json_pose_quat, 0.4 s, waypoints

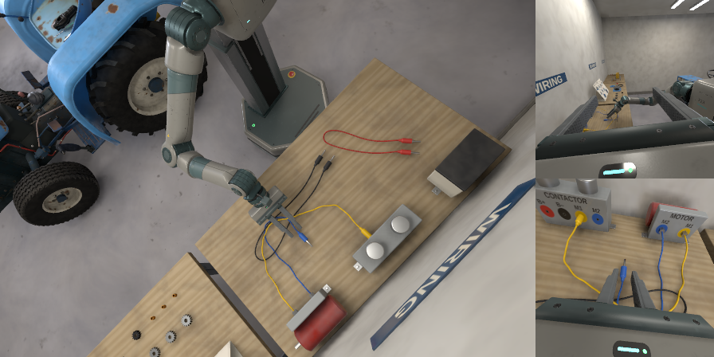R 631 -545 60, 72 -11 -69, -15 -99 0, 30. L 545 87 572, -18 -98 -7, -98 17 10, 128. Base. Camera 837 -505 1181, -33 4 -94, 77 59 -24
{"right": {"position": [0.631, -0.545, 0.060], "rotation": [0.031, 0.917, -0.069, 0.393], "gripper": 0.030}, "left": {"position": [0.545, 0.087, 0.572], "rotation": [0.545, 0.495, -0.539, 0.410], "gripper": 0.128}, "base": [0.000, 0.000, 0.000]}

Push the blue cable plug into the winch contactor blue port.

{"right": {"position": [0.661, -0.548, 0.020], "rotation": [0.028, 0.915, -0.070, 0.395]}}
